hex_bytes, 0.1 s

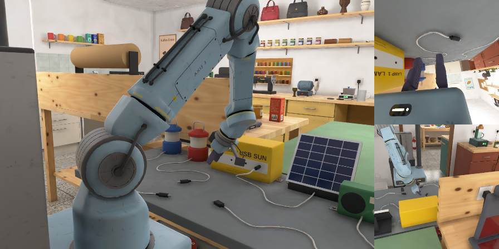R 84 294 924, -41 85 33, -64 0 -77, 30. Base. Camera 379, 0 18 98, 100 -2 0

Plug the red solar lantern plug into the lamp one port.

7DA83383C78180173196D800800800
